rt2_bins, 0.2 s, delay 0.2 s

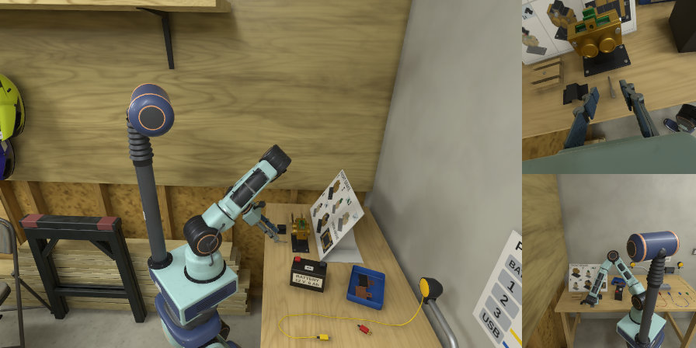R 451 87 905, 52 -47 -71, -67 -74 -1, 49. Camera -343 -733 1781, 58 68 -44, 76 -64 2

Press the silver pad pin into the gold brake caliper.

0 128 127 119 128 128 128 203
